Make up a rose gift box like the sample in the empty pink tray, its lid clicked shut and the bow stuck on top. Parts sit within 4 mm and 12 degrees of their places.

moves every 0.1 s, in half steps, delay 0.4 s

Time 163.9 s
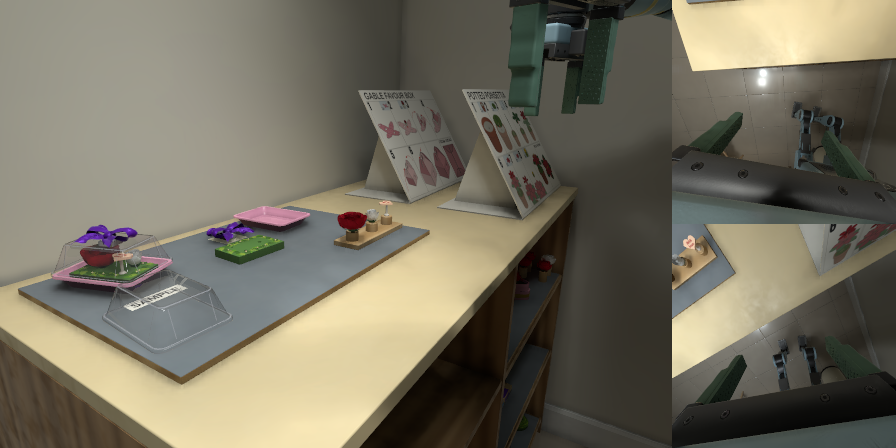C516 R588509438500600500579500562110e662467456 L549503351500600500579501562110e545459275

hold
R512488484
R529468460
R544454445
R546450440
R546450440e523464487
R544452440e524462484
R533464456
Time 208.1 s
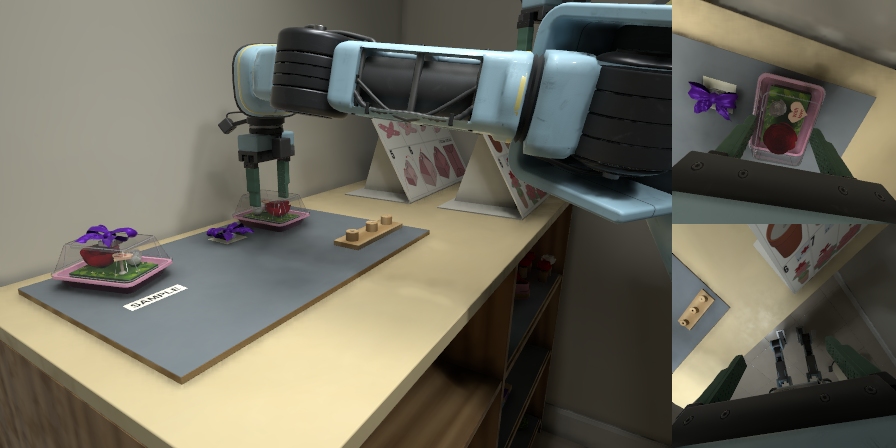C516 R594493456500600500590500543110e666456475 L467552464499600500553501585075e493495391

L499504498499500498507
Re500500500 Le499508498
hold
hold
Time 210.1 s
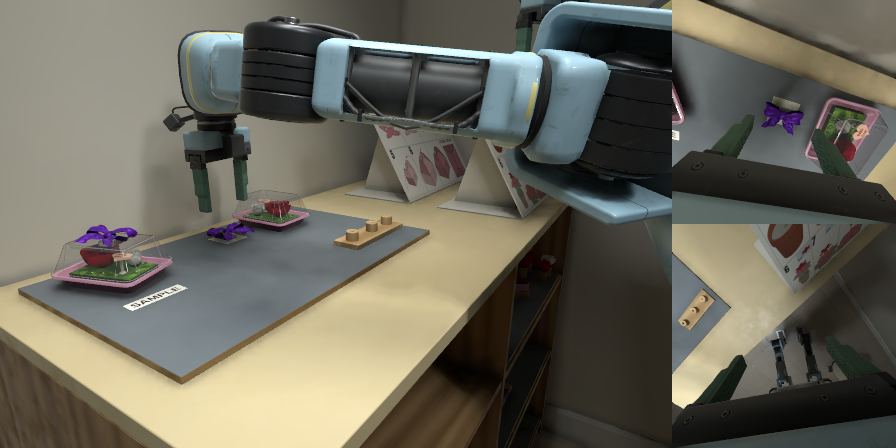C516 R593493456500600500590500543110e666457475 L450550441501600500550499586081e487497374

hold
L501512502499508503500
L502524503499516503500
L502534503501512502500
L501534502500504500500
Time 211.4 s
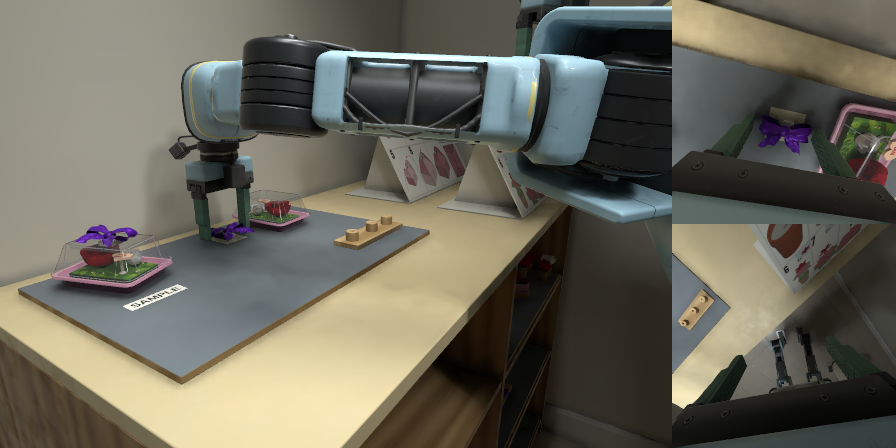C516 R593493456500600500590500543110e666457475 L450561442500600500557500582081e487500374

hold
hold
hold
hold
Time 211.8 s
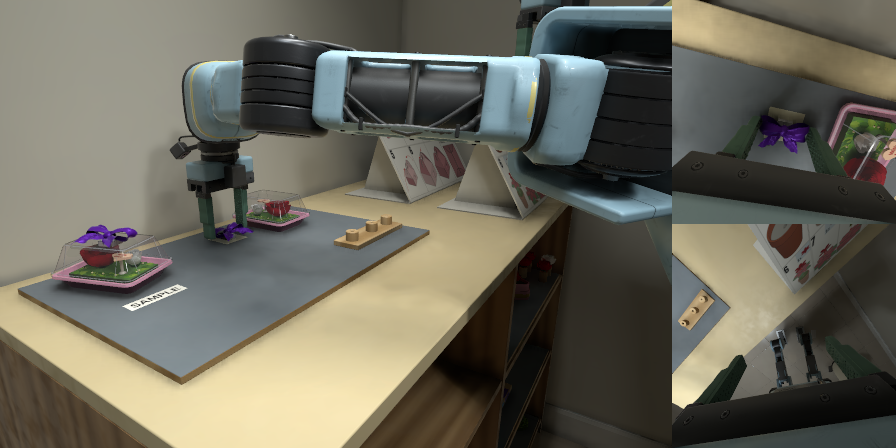C516 R593493457500600500590500543110e666457475 L450561442500600500557500582058e487500374

L500500500500500500497
L500496500
L500484500500500500496
L501466502502498499490
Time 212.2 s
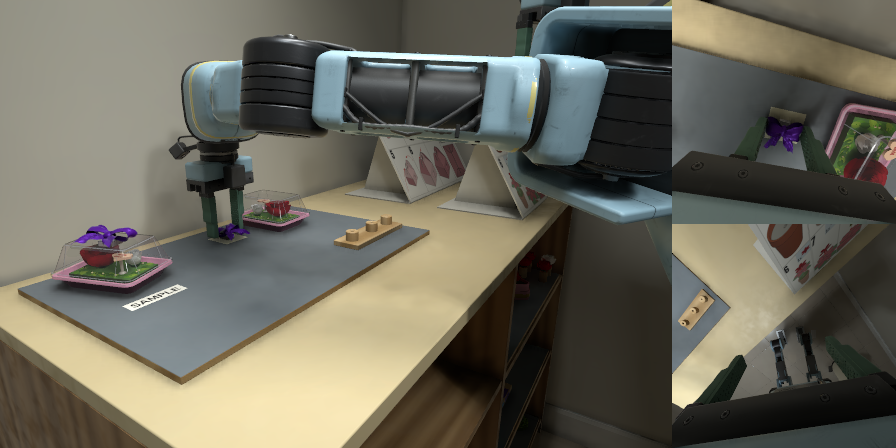C516 R593493456500600500590500543110e666457475 L450561441500600500557500582047e487500374

L504442507502486499500
L504450507500484500504
L504478502
L502500499500498500500
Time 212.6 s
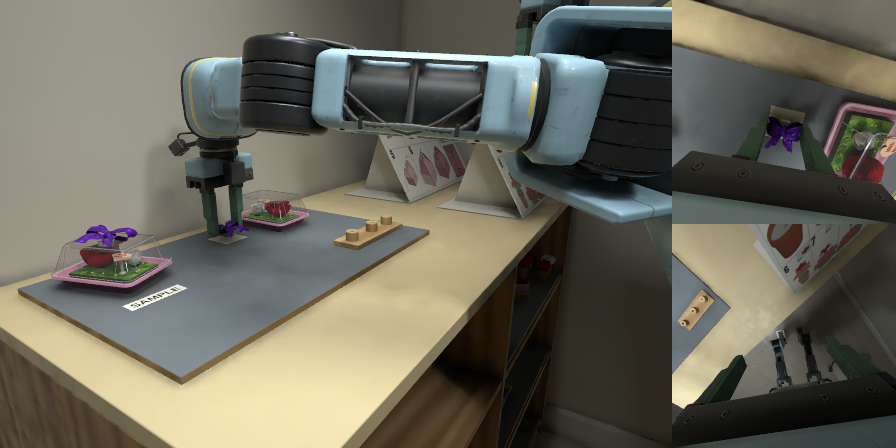C516 R593493456500600500590500543110e666457475 L450557442500600500556500583042e487498374

hold
hold
hold
hold
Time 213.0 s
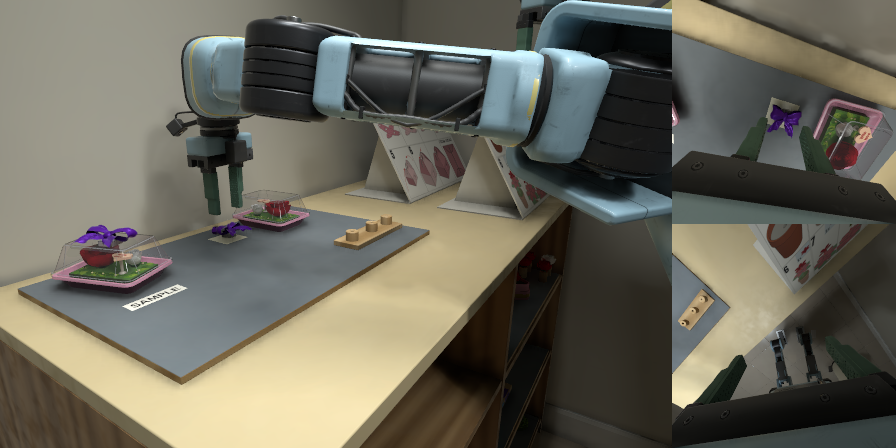C516 R593493456500600500590500543110e666457475 L451551442500600501550499587046e488496374

L500500500500500500534
hold
hold
hold
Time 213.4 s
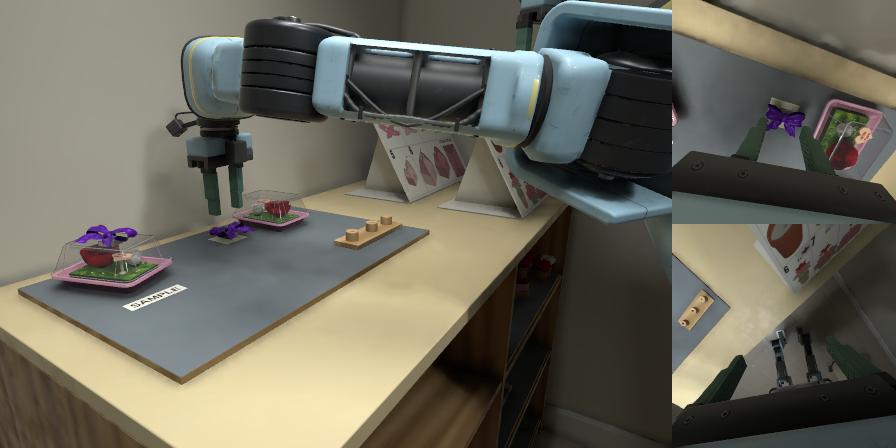C516 R593493456500600500590500543110e666457475 L451551442500600501550499587046e488496374

hold
hold
L500504500
L496520500500502500500
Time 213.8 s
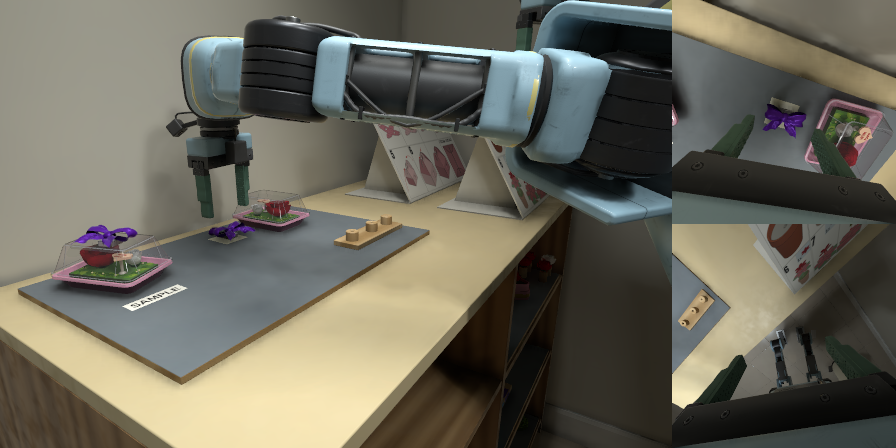C516 R593493456500600500590500543110e666457475 L451551442500600501550499587080e488496374

L494536501
L497540502
L498536501
L500526500
L500516500
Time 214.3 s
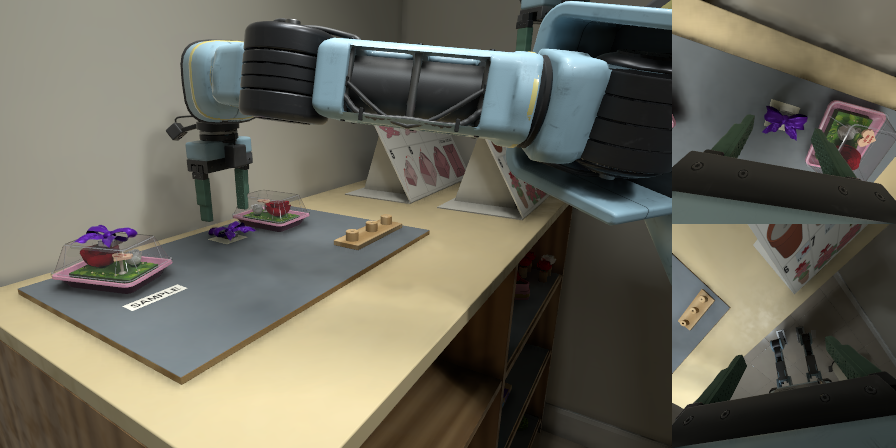C516 R593493456500600500590500543110e666457475 L450556442500600501551499586080e488497375

hold
hold
L500500500498500501466
hold
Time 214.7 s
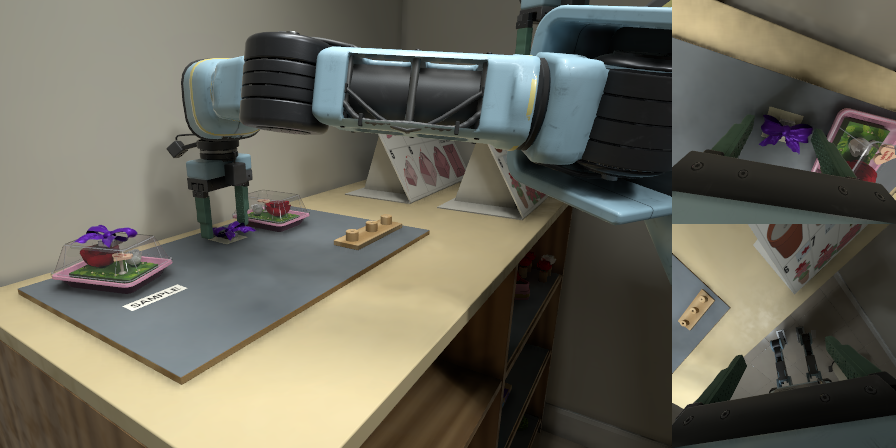C516 R593493456500600500590500543110e666457475 L450561443500600501551499586080e487499375

hold
hold
hold
hold
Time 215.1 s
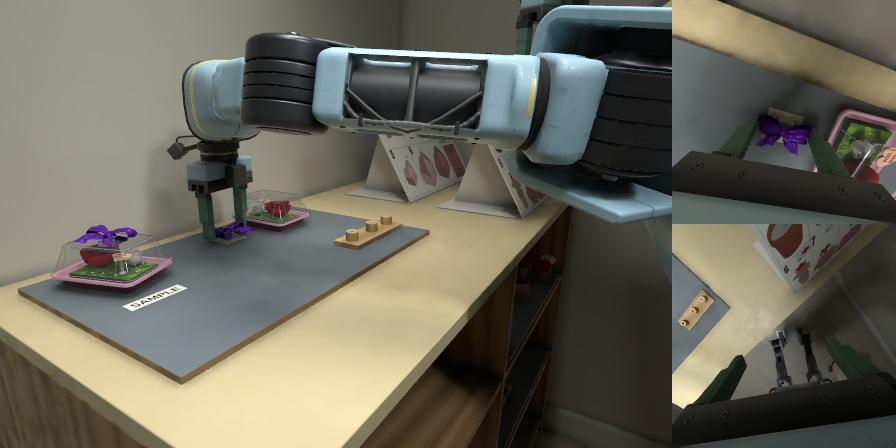C516 R593493456500600500590500543110e666457475 L450561443500600500551500586065e488499376

hold
hold
L500484500
L501464502501498497500
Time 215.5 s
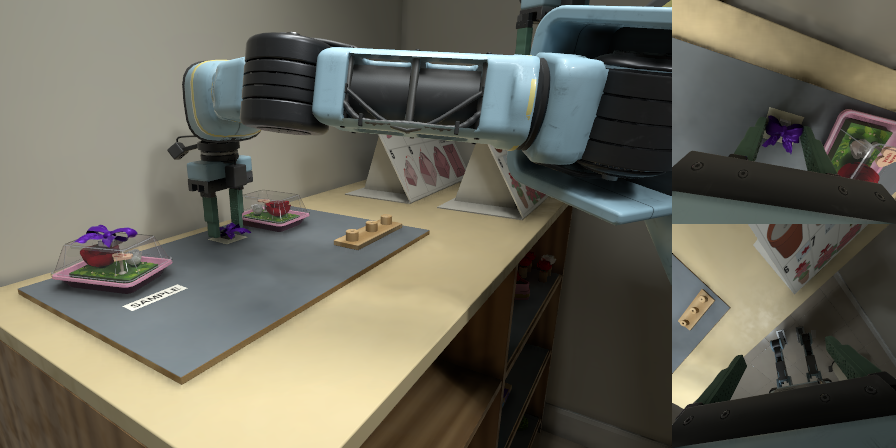C516 R593493456500600500590500543110e666457475 L450561443500600500551500586047e487499375

L505436504501488497500
L508416509500472500500e505470509
L515410519500450500500e508468514
L521422525499432498500e511470524
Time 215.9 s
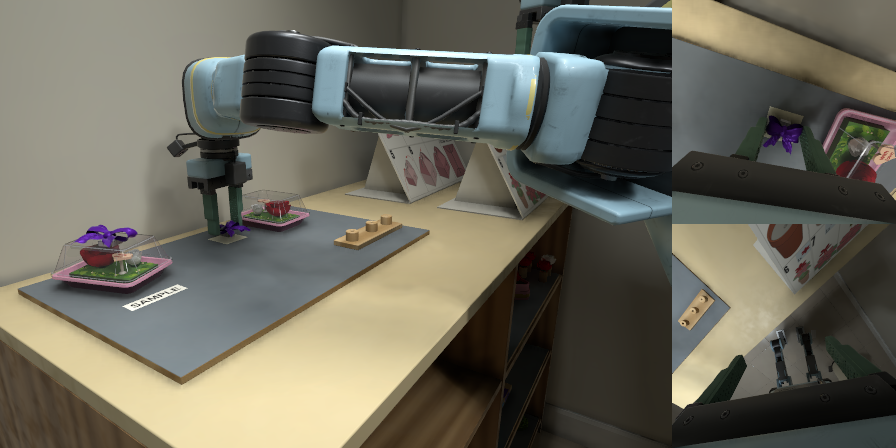C516 R593493456500600500590500543110e666457475 L450556443501600500549499587047e488497376

L525438532499420498500e513474530
L528456532497412499500
L531468538499408498500
L534482538499408498500
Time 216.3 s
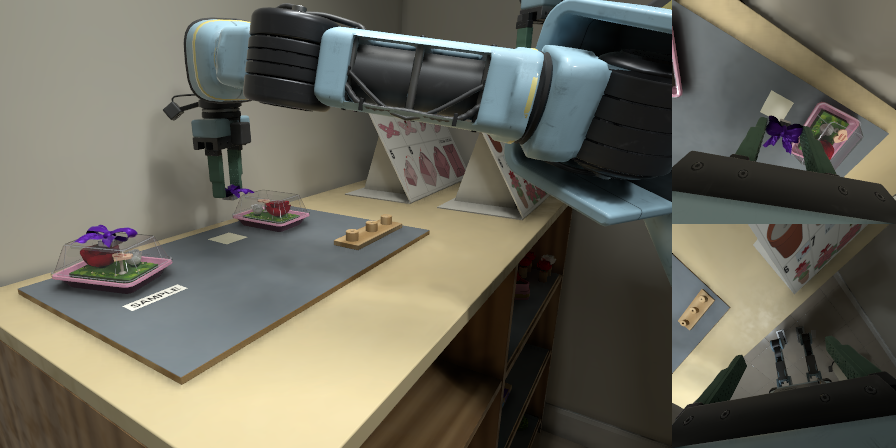C516 R593493456500600500590500543110e666456475 L453539446500600501518499598047e489491378

L535498540499408498500
L535514540499414498500e510506529
L530532536499436498500
L524546530500460500500
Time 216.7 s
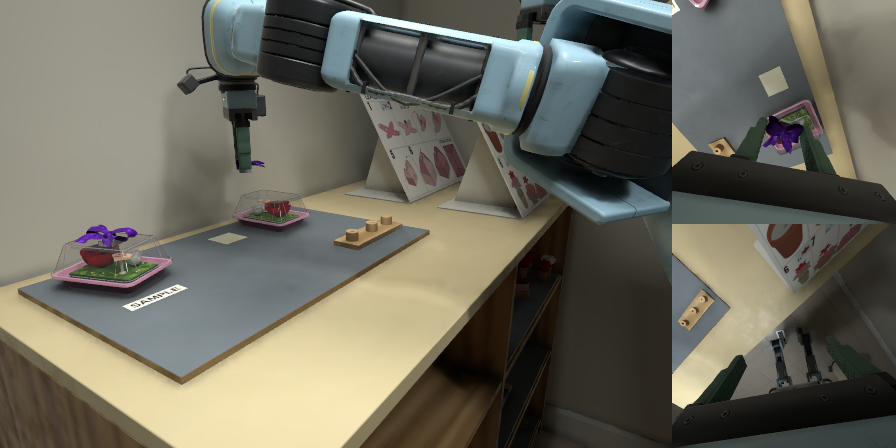C516 R593493456500600500590500543110e666456475 L460532454500600500453500588047e493486385

L515546519500480500500
L507540508
L501524502
L500508500
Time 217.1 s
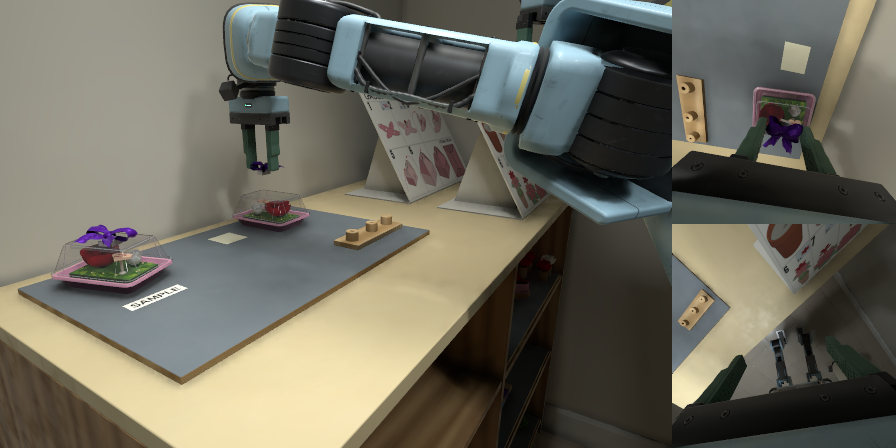C516 R593493457500600500590500543110e666457475 L466538462500600500417500556047e494488390

hold
hold
hold
L500502500
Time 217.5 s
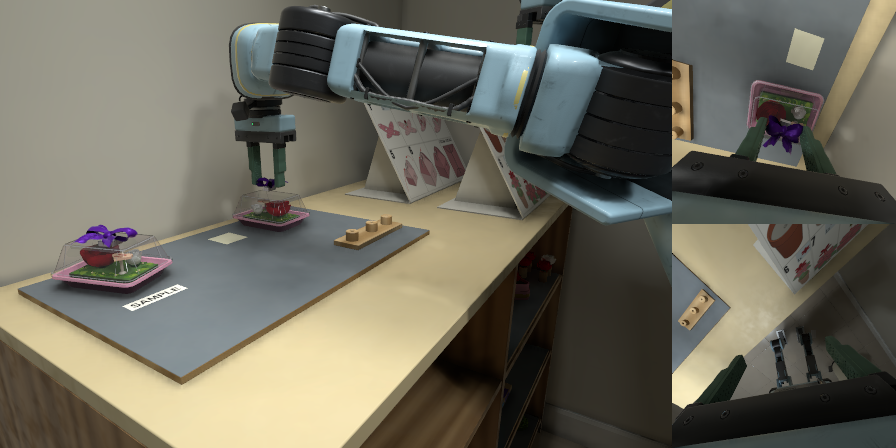C516 R593493456500600500590500543110e666457475 L467543463500600500415500553047e494490391

L500512500500498500500
L498522501
L498520501
L500510500
L502506499
L500504500
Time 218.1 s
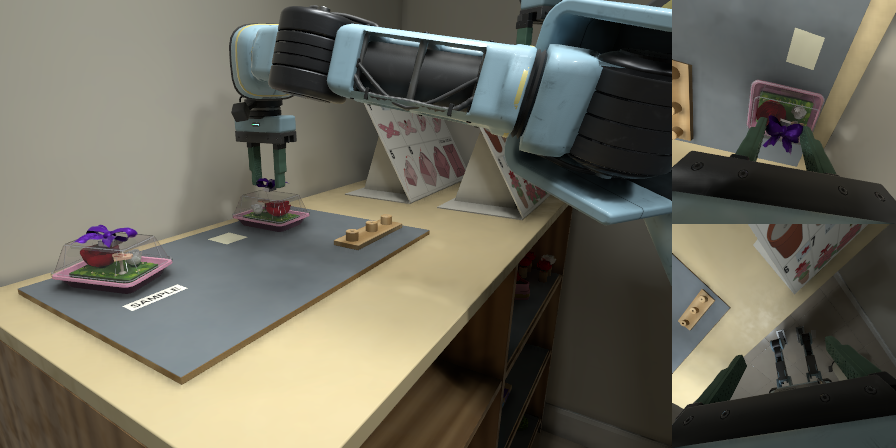C516 R593493456500600500590500543110e666457475 L467545463500600500415500553047e494491391

L500504500
L500506500
L500508500
L500506500
